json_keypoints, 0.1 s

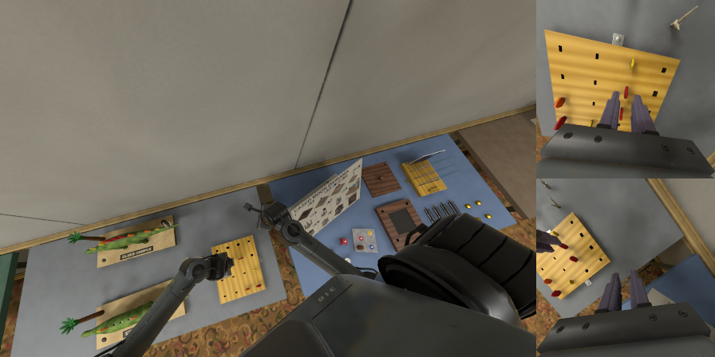R 324 -67 189, 21 21 -96, 71 -70 0, 18. L 257 165 67, 0 0 -100, 96 -29 0, 23. Base. Camera 206 -31 996, 30 -20 -93, -56 -83 0
{"right": {"points": [299.3, -92.5, 303.3, 310.3, -53.4, 188.8, 337.6, -80.5, 188.6]}, "left": {"points": [257.0, 165.5, 187.3, 277.9, 159.0, 67.3, 236.5, 171.6, 67.2]}, "base": [0.0, 0.0, 0.000]}

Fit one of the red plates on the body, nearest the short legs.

{"right": {"points": [299.0, -92.7, 303.1, 310.1, -53.6, 188.6, 337.3, -80.7, 188.4]}, "left": {"points": [256.9, 165.5, 184.3, 277.9, 159.0, 64.3, 236.5, 171.6, 64.2]}, "base": [0.0, 0.1, 0.000]}
